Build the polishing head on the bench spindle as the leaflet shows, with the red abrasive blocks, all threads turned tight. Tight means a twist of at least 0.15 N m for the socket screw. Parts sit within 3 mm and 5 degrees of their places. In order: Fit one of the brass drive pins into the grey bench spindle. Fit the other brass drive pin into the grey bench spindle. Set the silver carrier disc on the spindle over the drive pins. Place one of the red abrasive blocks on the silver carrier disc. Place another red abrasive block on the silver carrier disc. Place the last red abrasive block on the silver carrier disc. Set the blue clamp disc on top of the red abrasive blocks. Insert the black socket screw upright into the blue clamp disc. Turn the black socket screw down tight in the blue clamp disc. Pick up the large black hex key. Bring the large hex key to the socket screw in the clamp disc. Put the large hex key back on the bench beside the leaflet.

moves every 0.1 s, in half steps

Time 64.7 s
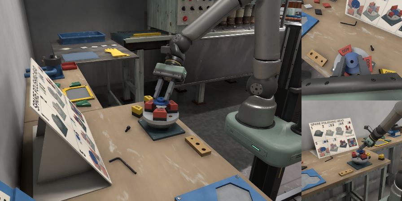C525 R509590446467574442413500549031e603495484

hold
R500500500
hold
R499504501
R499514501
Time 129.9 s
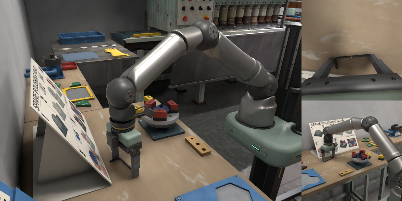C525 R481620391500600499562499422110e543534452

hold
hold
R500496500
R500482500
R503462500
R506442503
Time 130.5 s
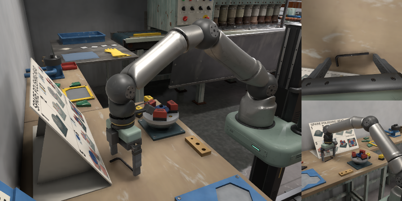C525 R482615391500600499562499422110e544533452

R511432506
R516434512
R521440514
R518454514
R514468509
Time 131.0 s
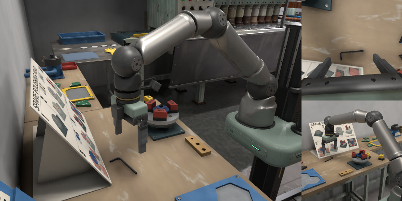C525 R486599394500600499562499422110e550524456

R507486505
hold
hold
R500500500
hold
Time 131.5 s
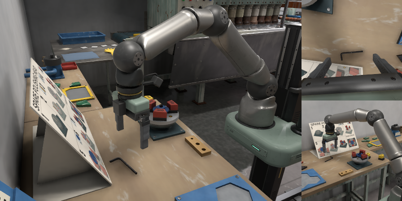C525 R487597394500600499562499422110e551523456

hold
hold
hold
hold
hold
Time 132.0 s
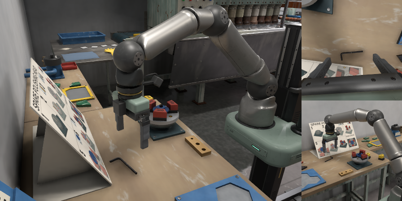C525 R487597394500600499562499422110e551523456

done
